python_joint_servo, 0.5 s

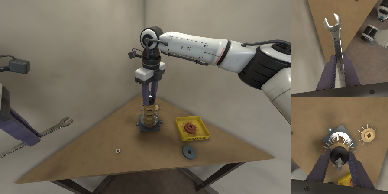R joints 100 19 -90 75 -81 96 15, 526 -83 177, 0 0 -100, 66 -75 0, 45. L joints 138 64 -120 120 114 -93 -1, 359 290 221, 0 0 -100, -80 -60 0, 17. Torso joints 326. Base. Camera 155 -12 505, 76 -11 -64, -14 -99 0
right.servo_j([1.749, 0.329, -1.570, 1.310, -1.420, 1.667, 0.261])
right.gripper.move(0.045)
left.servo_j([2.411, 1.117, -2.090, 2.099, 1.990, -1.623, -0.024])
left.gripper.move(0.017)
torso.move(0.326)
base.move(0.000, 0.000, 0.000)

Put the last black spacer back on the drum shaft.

right.servo_j([1.747, 0.328, -1.572, 1.309, -1.421, 1.666, 0.253])
right.gripper.move(0.062)
left.gripper.move(0.000)
